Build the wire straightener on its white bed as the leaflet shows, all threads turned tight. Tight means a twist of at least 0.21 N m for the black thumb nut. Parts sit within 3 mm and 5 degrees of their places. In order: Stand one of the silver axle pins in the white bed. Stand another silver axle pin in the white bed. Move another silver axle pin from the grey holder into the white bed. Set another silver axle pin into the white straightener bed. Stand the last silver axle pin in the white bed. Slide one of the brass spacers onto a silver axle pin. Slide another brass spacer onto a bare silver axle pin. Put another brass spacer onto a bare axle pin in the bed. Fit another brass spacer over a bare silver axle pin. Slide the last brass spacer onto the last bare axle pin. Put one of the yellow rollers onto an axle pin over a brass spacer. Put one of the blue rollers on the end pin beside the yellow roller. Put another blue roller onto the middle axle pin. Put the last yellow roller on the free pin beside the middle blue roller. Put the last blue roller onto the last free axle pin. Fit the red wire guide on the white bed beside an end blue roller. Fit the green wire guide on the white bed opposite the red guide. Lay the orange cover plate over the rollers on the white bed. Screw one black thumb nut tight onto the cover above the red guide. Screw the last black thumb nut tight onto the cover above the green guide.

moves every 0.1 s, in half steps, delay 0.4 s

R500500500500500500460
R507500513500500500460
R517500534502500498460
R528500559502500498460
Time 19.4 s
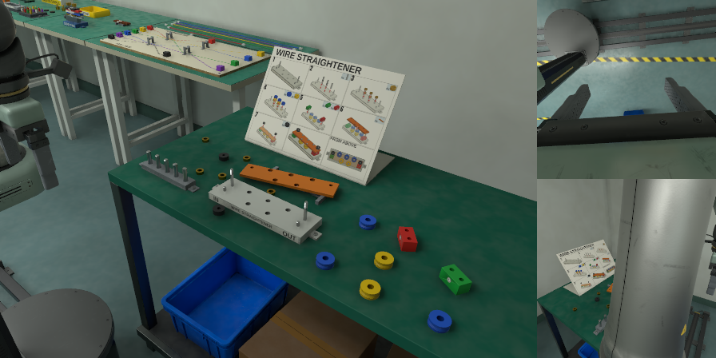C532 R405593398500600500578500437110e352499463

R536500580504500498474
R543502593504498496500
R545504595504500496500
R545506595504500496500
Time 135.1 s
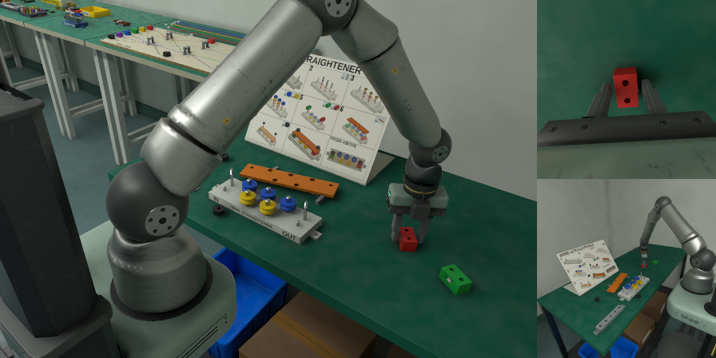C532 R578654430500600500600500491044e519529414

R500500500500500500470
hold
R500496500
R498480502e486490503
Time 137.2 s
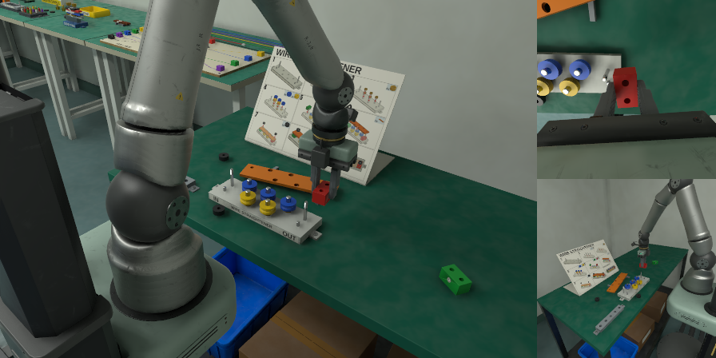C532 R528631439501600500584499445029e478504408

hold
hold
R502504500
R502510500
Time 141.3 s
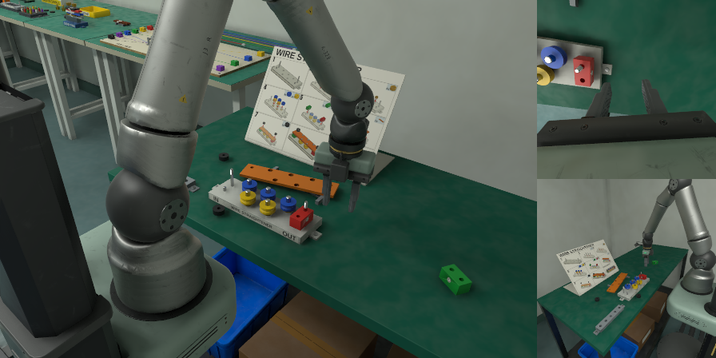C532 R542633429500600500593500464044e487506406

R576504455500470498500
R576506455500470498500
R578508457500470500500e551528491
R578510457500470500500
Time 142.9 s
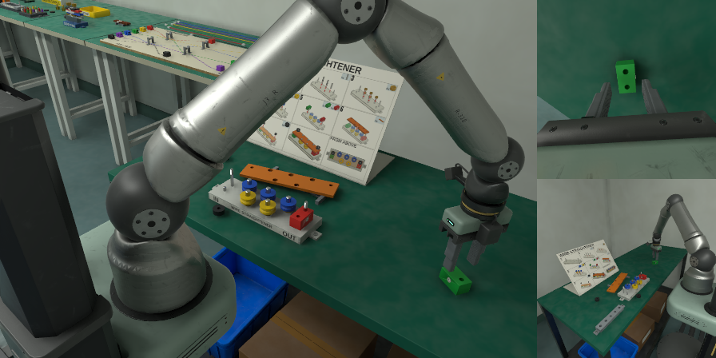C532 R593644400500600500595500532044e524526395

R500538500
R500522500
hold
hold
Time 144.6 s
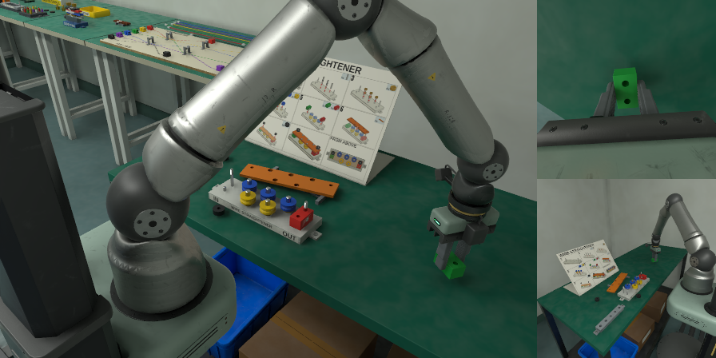C532 R587645403500600501596499526029e523525396

R415482556500520502500
R415484556500520500500
R415486556500522500500
R415488556500522502500
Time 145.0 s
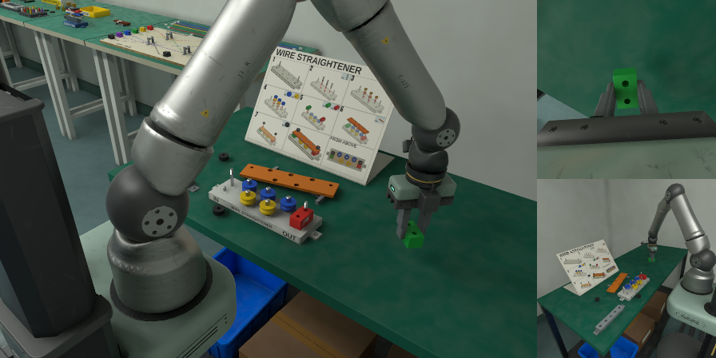C532 R569637415500600500599500512029e508515402

R415490556500520502500
R413492556500520500500
R413494556500522500500
R415494556502522500500
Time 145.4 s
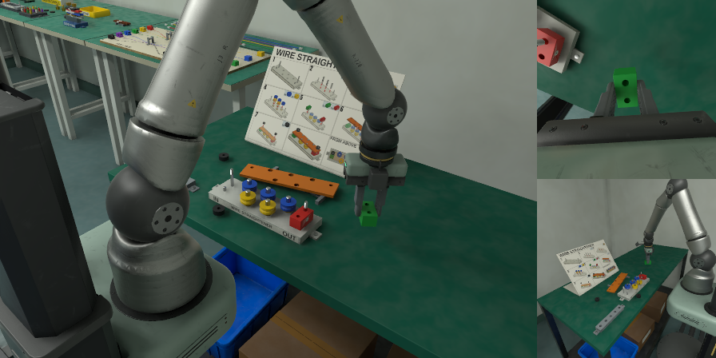C532 R547633429500600500600500493029e491507407

R415494556502520500500
R413494556500520502500
R412496558500522502500
R415496556500522500500
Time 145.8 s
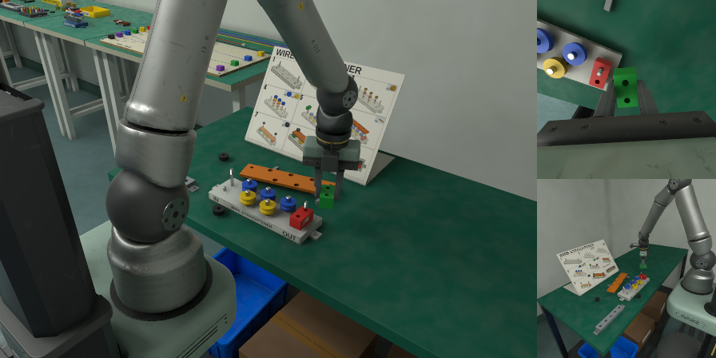C532 R530632440500600500598500479029e482505408

R413498556500520500500
R413498556500520502500
R415498556500522502500e460504520
R415498556502522500500
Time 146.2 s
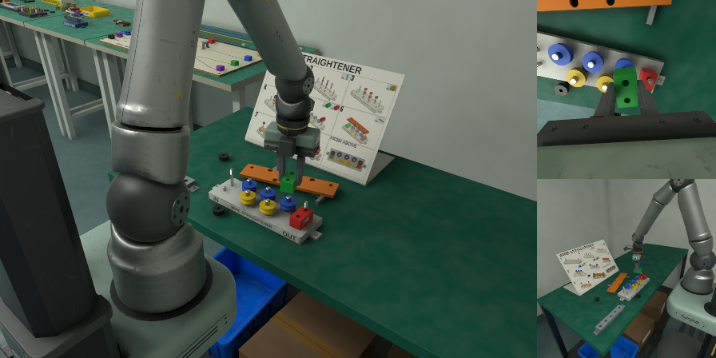C532 R509631455501600500592499462029e471503410

R415500556502522500500
R423504551500522500500
R444516537500514500500
R470524519
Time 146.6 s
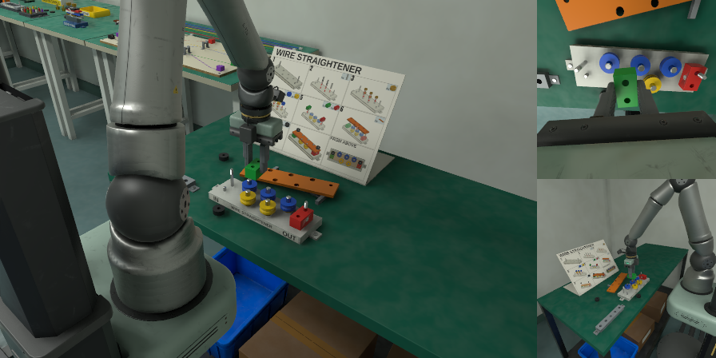C532 R489630468500600500585500447029e462504414

R489516507
hold
R500500500
hold
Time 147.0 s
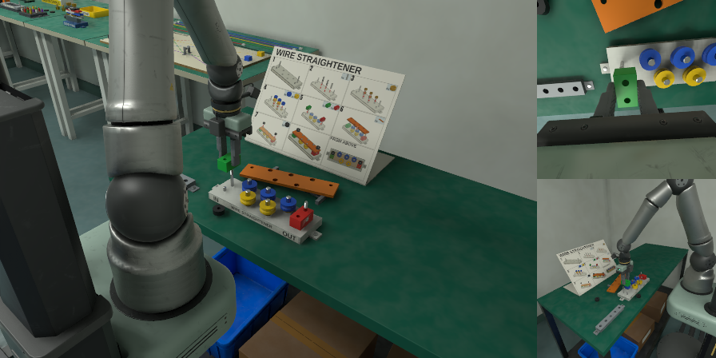C532 R476634476500600500579500438029e456506420

hold
R500498500
R502496502
R502496502
R500498500500502500500
hold
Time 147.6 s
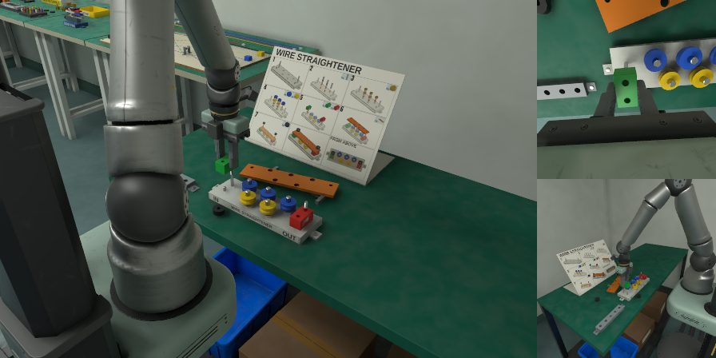C532 R476634476500600500579500438029e456507421

R500500500
hold
R500504500
R500510500
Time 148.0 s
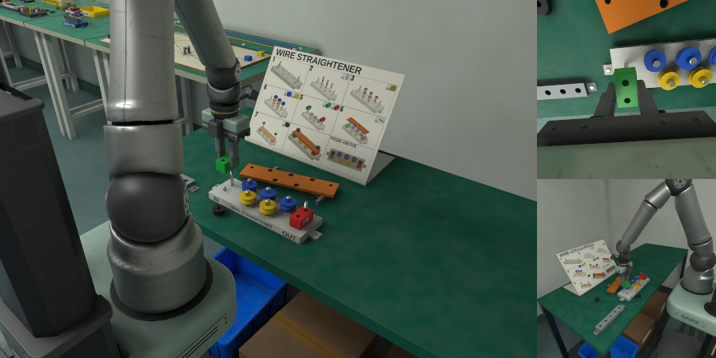C532 R476634476500600500578500438029e456506420

R500516498
R500518498
R500518500
R500518502
R498516500
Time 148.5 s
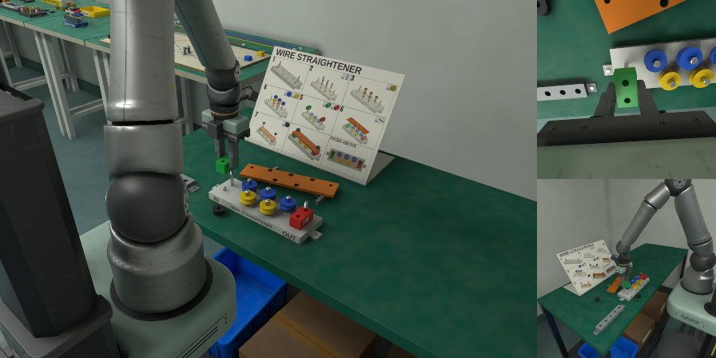C532 R476635476500600500578500438029e457507422

R498512500
R500506500
hold
hold
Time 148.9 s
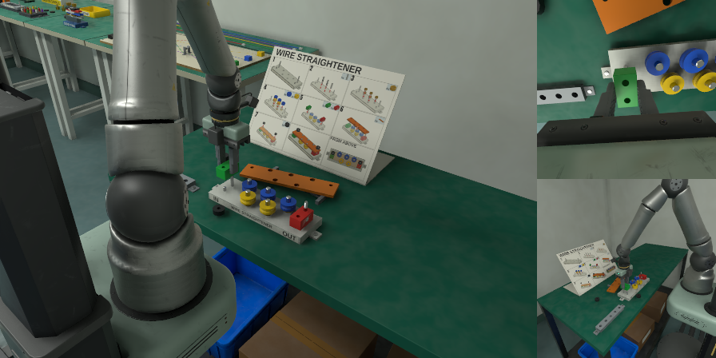C532 R476639476500600500578500438029e457509424

R502504500
R504504502
hold
R498500500
hold
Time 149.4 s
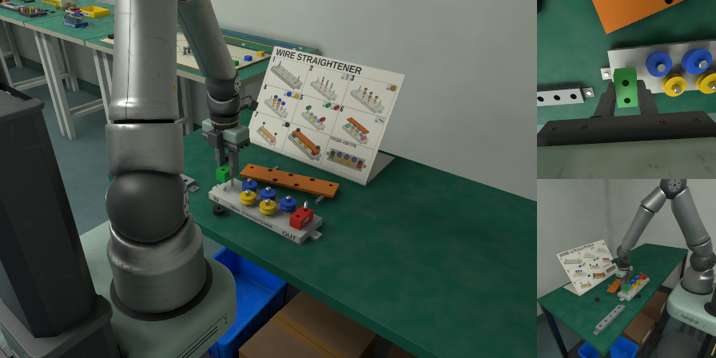C532 R476640476500600500578500438029e457509425

hold
hold
R500512500
R500524500
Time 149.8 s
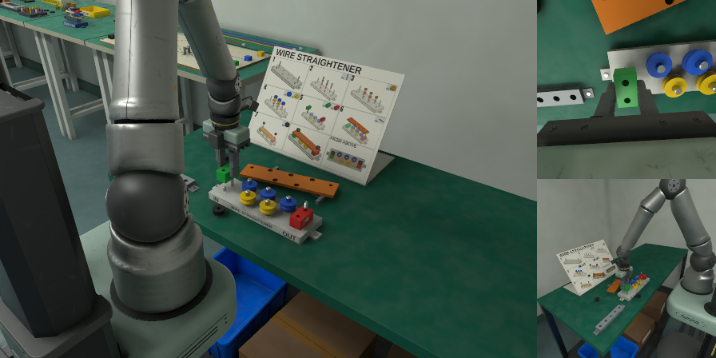C532 R476641476500600500578500438029e457509426

R500530500
R500528500
R500524500
R500518500
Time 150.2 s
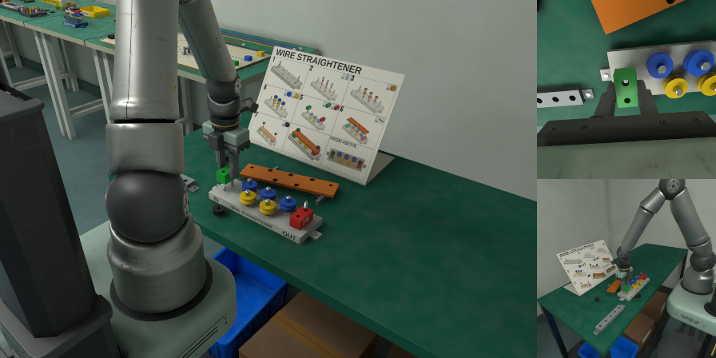C532 R476642476500600500578500438029e457510426

hold
R500502500
hold
hold
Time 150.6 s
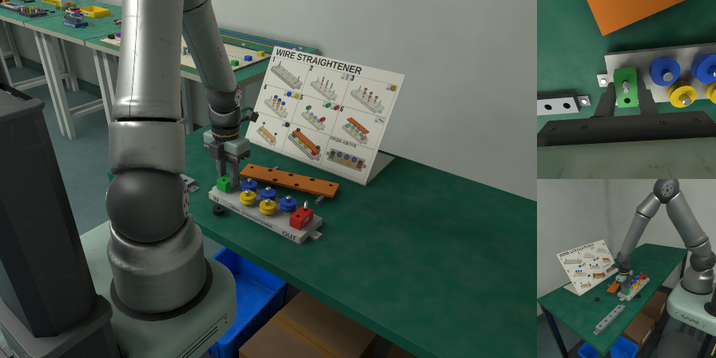C532 R476648476500600500578500438029e458513431

R500500500500500500516
hold
hold
hold
R500496500
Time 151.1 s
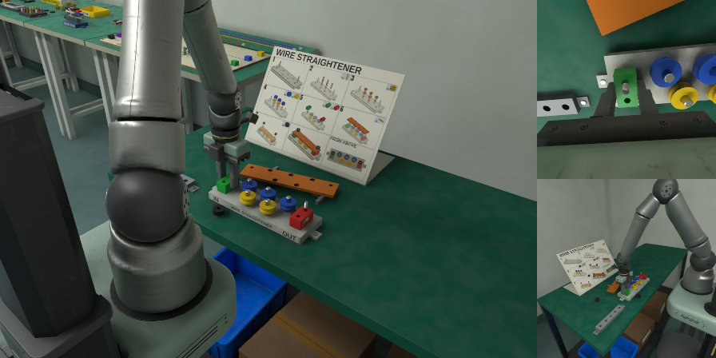C532 R476649476500600500578500438029e458513432

R500476500
R504454500500504500500
R518438506500518500500
R537438511500536500500
R563462518500560500500
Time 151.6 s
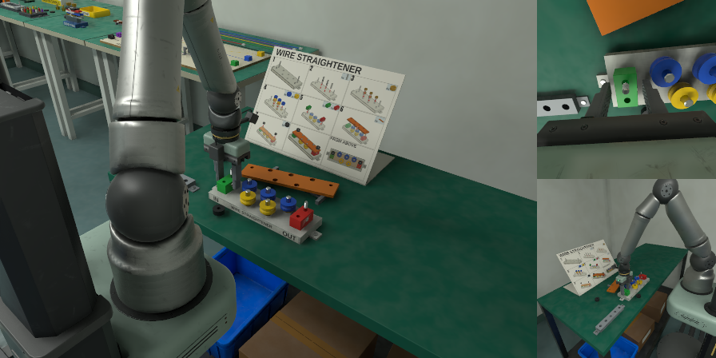C532 R476648476500600500578500438045e458512430

R584488526500580500500
R594502531500590500500
R596506529500592500500e511536551
R594512529500590500500
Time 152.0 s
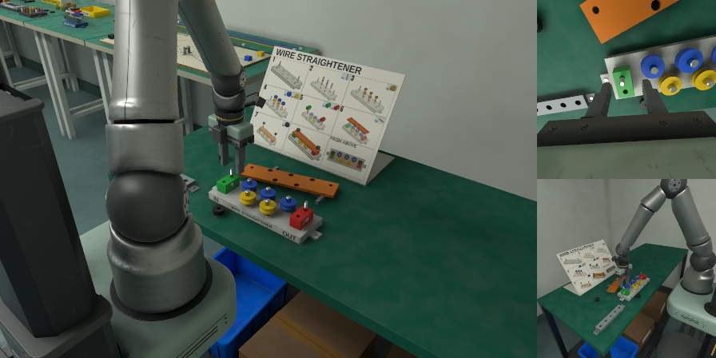C532 R482635478500600501564500423045e458509424

R588518528500584500500
R563526518500560500500
R533532509500532498500
R514520503502512498500
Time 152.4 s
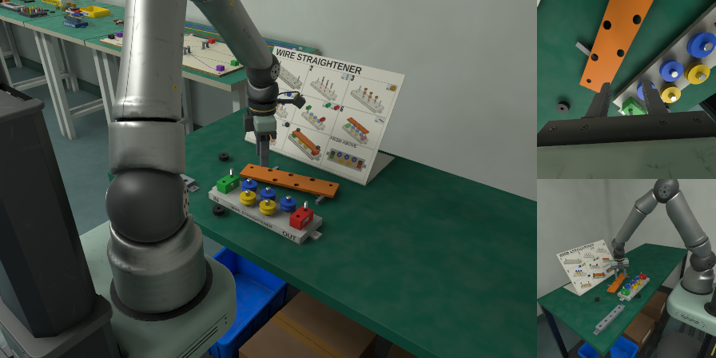C532 R500635483500600500509500400045e460514432

hold
R498500500500500500500
hold
hold
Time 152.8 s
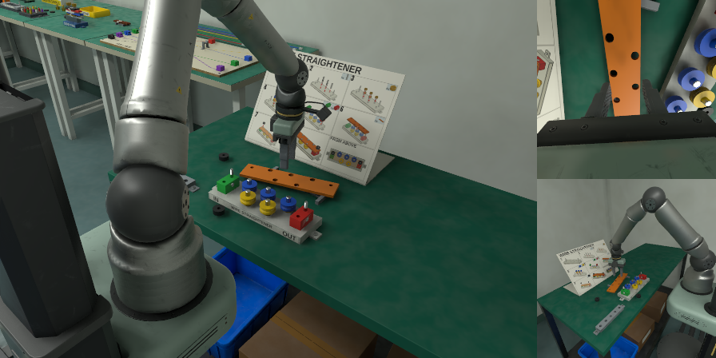C532 R514641488500600499463499407045e464522442

R500516500500500500530
R500532500
R502538500
R502538500
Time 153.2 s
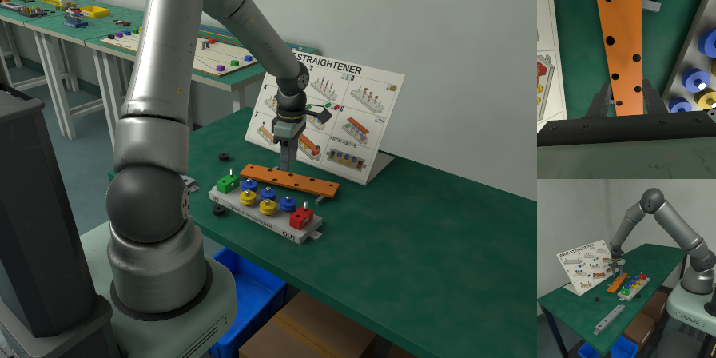C532 R515642488500600500462500408045e465523443

R500536500
R500530500
R500516500
hold
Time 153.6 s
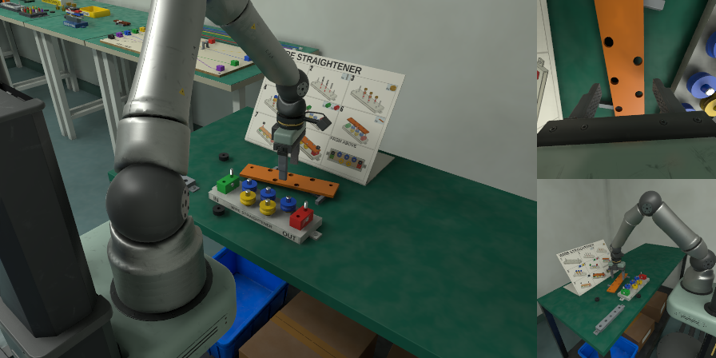C532 R515647488500600500461500408075e466526445

hold
R500500500500500500460
R500500500500500500460
R500500500500500500460
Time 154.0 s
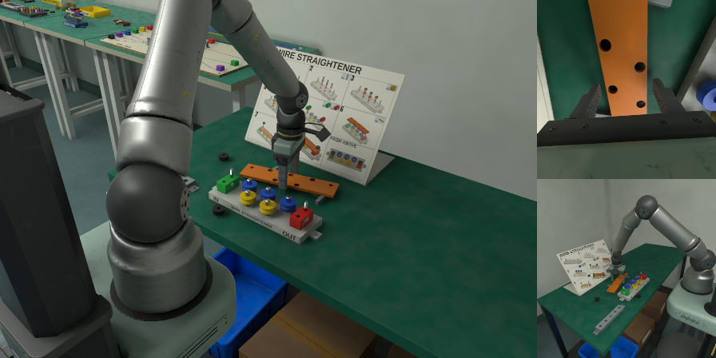C532 R515654488500600500462500408075e468529448

hold
R500500500500500500460
R500500500500500500490
R500496500500500500490
R498480498500500500490
R496460496
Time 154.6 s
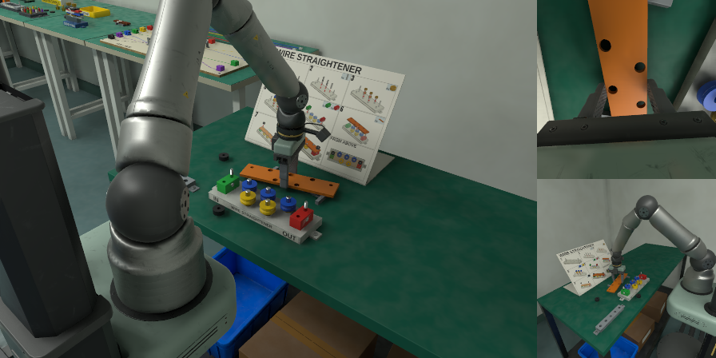C532 R515654488500600500462500408058e468529448

R491438485500504500500
R484426472500506500500
R474432453500510500500
R465446439500514500500
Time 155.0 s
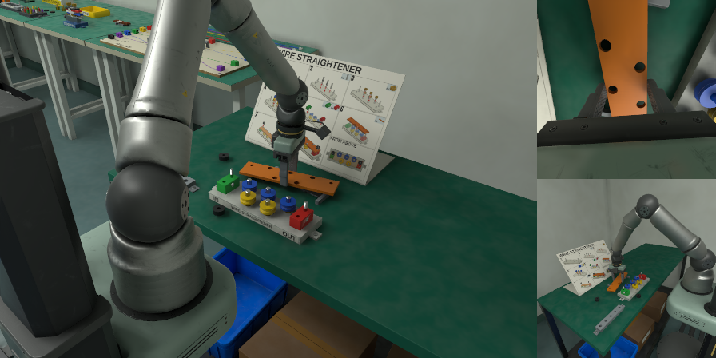C532 R515649488500600500462500408059e466526446

R458466428498518500500
R455482424498518502500
R457494426500518502500e476468450
R462504432500518500500e480476460
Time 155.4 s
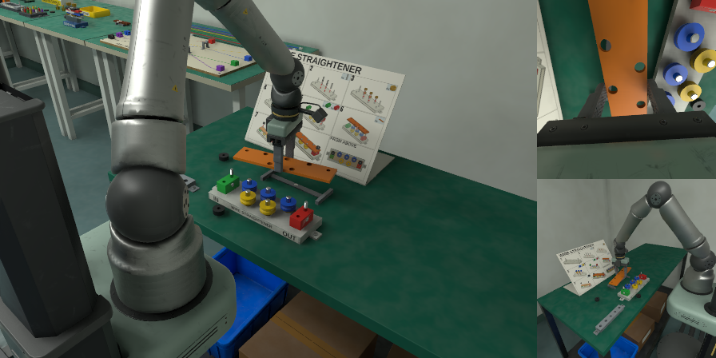C532 R510636480500600500456500410059e462517437

R474516455498512500500e492490481
R488522479
R497514494
hold
